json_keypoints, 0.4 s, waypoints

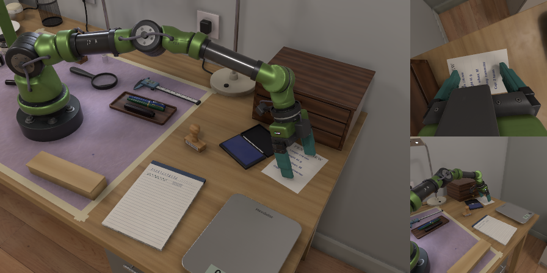R 502 -471 22, 14 -39 -91, -94 -34 0, 94. Camera -4 -932 683, 35 66 -67, 88 -47 0
{"arm": {"points": [485.1, -423.8, 131.7, 555.4, -451.3, 22.5, 448.6, -490.0, 22.5]}}

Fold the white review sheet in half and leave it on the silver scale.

{"arm": {"points": [485.3, -423.3, 124.0, 555.9, -451.0, 15.0, 449.1, -489.7, 14.8]}}
